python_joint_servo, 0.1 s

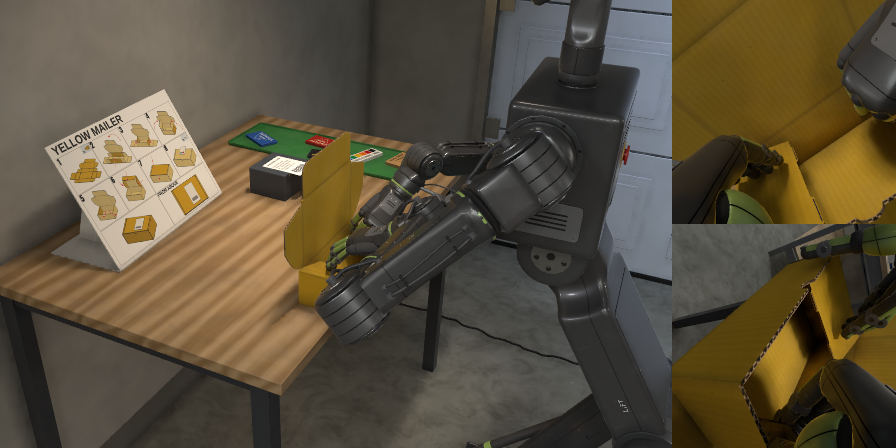R joints 22 40 -48 120 38 -59 -44, 412 -101 844, 52 -12 -85, 4 99 -12, 0, tips 15 36 124, 21 50 126, 4 45 122, -11 44 119, -28 49 109. L joints 47 35 -91 133 -2 -94 92, 355 57 875, 18 -7 -98, -98 4 -19, 96, tips 15 12 123, 21 -105 124, 4 -106 126, -12 -107 121, -28 -103 103. Torso joints 463. Base. Camera -104 1194 1655, 36 -80 -48, -91 -42 1
right.servo_j([0.376, 0.700, -0.837, 2.088, 0.665, -1.032, -0.760])
right.gripper.move(0.000)
right.move_thumb(0.015, 0.036, 0.124)
right.move_index(0.021, 0.050, 0.126)
right.move_middle(0.004, 0.045, 0.122)
right.move_ring(-0.011, 0.044, 0.119)
right.move_little(-0.028, 0.049, 0.109)
left.servo_j([0.816, 0.607, -1.595, 2.322, -0.032, -1.636, 1.601])
left.gripper.move(0.096)
left.move_thumb(0.015, 0.012, 0.123)
left.move_index(0.021, -0.105, 0.124)
left.move_middle(0.004, -0.106, 0.126)
left.move_ring(-0.012, -0.107, 0.121)
left.move_little(-0.028, -0.103, 0.103)
torso.move(0.463)
base.move(0.000, 0.000, 0.000)

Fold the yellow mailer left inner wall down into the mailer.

right.servo_j([0.367, 0.695, -0.851, 2.059, 0.676, -1.020, -0.774])
right.move_thumb(0.020, 0.073, 0.106)
right.move_index(0.018, 0.028, 0.115)
right.move_middle(0.005, 0.040, 0.120)
right.move_ring(-0.011, 0.043, 0.119)
left.servo_j([0.847, 0.656, -1.648, 2.341, -0.014, -1.531, 1.519])
left.move_middle(0.003, -0.104, 0.126)
left.move_ring(-0.012, -0.103, 0.122)
left.move_little(-0.028, -0.104, 0.102)
